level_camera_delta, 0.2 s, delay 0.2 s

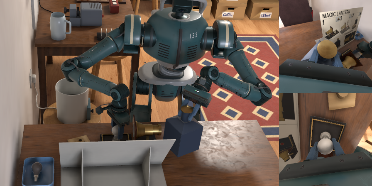R -2 1232 1496, -1 100 -1, -53 0 85, 44. L 265 1068 1429, -47 56 -68, -83 -1 56, 35. Base. Camera 1314, 4 56 83, 100 -8 0

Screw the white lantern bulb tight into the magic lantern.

R500501499500572499497 L500500500500500500465 B500500500
